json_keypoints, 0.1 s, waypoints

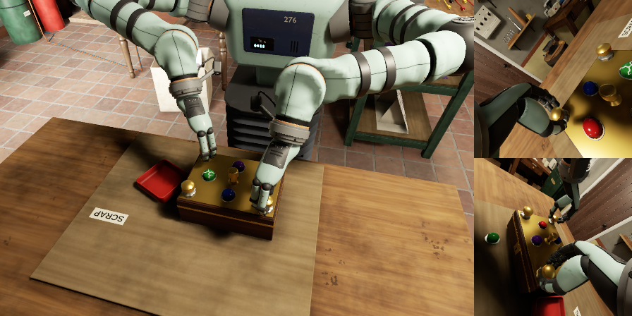R 504 -78 115, -1 -1 -100, 83 56 -1, 27, tips 13 20 104, 21 59 105, 5 60 106. L 602 73 117, 0 1 -100, -98 19 1, 25, tips 13 -21 104, 20 -59 106, 5 -59 105. Base. Camera 946 119 558, -68 -20 -70, -26 97 -2
{"right": {"points": [505.5, -76.8, 234.9, 484.7, -90.8, 115.3, 523.3, -64.6, 114.6], "thumb": [13.0, 20.4, 104.0], "index": [20.8, 59.5, 105.0], "middle": [4.9, 59.6, 105.5]}, "left": {"points": [602.8, 71.3, 236.9, 580.0, 77.2, 117.1, 624.7, 68.5, 116.8], "thumb": [13.1, -21.0, 104.1], "index": [20.3, -58.8, 105.8], "middle": [5.0, -59.2, 104.6]}, "base": [0.0, 0.0, 0.000]}

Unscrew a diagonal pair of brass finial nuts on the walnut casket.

{"right": {"points": [505.6, -75.9, 235.7, 482.7, -68.8, 115.7, 528.2, -83.0, 115.6], "thumb": [13.3, 19.6, 104.1], "index": [20.7, 59.4, 105.8], "middle": [4.9, 59.7, 105.5]}, "left": {"points": [604.0, 72.7, 236.3, 592.9, 93.4, 116.6, 614.0, 54.0, 116.1], "thumb": [12.9, -21.0, 104.1], "index": [20.2, -59.8, 105.8], "middle": [5.0, -58.6, 104.6]}, "base": [-0.1, 0.2, 0.000]}
